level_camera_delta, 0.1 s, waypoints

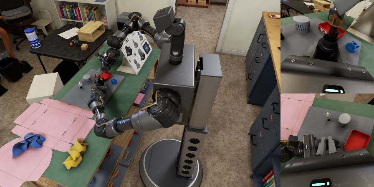R -348 825 1080, -65 76 -8, -13 -1 99, 10. L -348 929 1076, -12 33 93, 99 0 13, 58. Base. Camera 968, -3 69 72, 100 4 0

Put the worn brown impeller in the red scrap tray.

R500498504500502500491 L498504499499499499488 B500500499
